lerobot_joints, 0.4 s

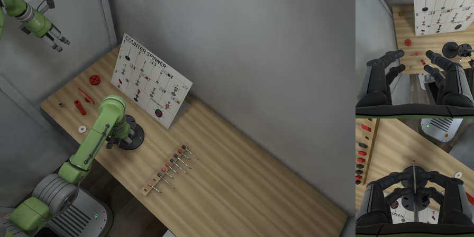R joints -3 -9 61 59 117 152 7, 491 -177 998, -7 1 -100, -38 92 3, 11, tips 18 -14 131, 18 13 131, -18 14 131, -18 -14 131. L joints 0 13 82 36 128 144 -159, 624 178 1236, 33 -8 -94, -26 -97 0, 44, tips 18 30 147, 18 -30 146, -18 -30 146, -18 30 146. Torso joints 832. Base. Camera 299 -499 1938, 40 17 -90, 54 -84 8
{"right_j1.pos": -2.5, "right_j2.pos": -9.3, "right_j3.pos": 60.9, "right_j4.pos": 59.0, "right_j5.pos": 116.7, "right_j6.pos": 152.3, "right_j7.pos": 6.6, "right_grip.pos": 9, "right_thumb_x.pos": 18.4, "right_thumb_y.pos": -13.6, "right_thumb_z.pos": 130.9, "right_index_x.pos": 18.4, "right_index_y.pos": 13.2, "right_index_z.pos": 130.9, "right_middle_x.pos": -18.4, "right_middle_y.pos": 13.7, "right_middle_z.pos": 130.6, "right_ring_x.pos": -18.4, "right_ring_y.pos": -13.7, "right_ring_z.pos": 131.0, "left_j1.pos": 0.2, "left_j2.pos": 12.9, "left_j3.pos": 81.8, "left_j4.pos": 35.7, "left_j5.pos": 128.3, "left_j6.pos": 144.1, "left_j7.pos": -159.5, "left_grip.pos": 35, "left_thumb_x.pos": 18.4, "left_thumb_y.pos": 30.3, "left_thumb_z.pos": 146.8, "left_index_x.pos": 18.4, "left_index_y.pos": -29.7, "left_index_z.pos": 146.2, "left_middle_x.pos": -18.4, "left_middle_y.pos": -29.6, "left_middle_z.pos": 146.5, "left_ring_x.pos": -18.4, "left_ring_y.pos": 29.8, "left_ring_z.pos": 146.5, "t1.pos": 832.0, "forward.pos": 0.0, "left.pos": 0.0, "turn_left.pos": 0.0}

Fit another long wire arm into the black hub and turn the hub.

{"right_j1.pos": 1.1, "right_j2.pos": -11.3, "right_j3.pos": 66.0, "right_j4.pos": 56.6, "right_j5.pos": 116.2, "right_j6.pos": 152.3, "right_j7.pos": -3.8, "right_grip.pos": 9, "right_thumb_x.pos": 18.4, "right_thumb_y.pos": -14.0, "right_thumb_z.pos": 130.8, "right_index_x.pos": 18.4, "right_index_y.pos": 13.9, "right_index_z.pos": 130.9, "right_middle_x.pos": -18.4, "right_middle_y.pos": 14.3, "right_middle_z.pos": 130.6, "right_ring_x.pos": -18.4, "right_ring_y.pos": -14.6, "right_ring_z.pos": 131.0, "left_j1.pos": 0.2, "left_j2.pos": 12.9, "left_j3.pos": 81.8, "left_j4.pos": 35.7, "left_j5.pos": 128.2, "left_j6.pos": 144.1, "left_j7.pos": -159.5, "left_grip.pos": 35, "left_thumb_x.pos": 18.4, "left_thumb_y.pos": 30.4, "left_thumb_z.pos": 146.2, "left_index_x.pos": 18.4, "left_index_y.pos": -30.1, "left_index_z.pos": 146.3, "left_middle_x.pos": -18.4, "left_middle_y.pos": -29.9, "left_middle_z.pos": 146.5, "left_ring_x.pos": -18.4, "left_ring_y.pos": 29.6, "left_ring_z.pos": 146.5, "t1.pos": 832.0, "forward.pos": -0.2, "left.pos": 0.0, "turn_left.pos": 0.0}
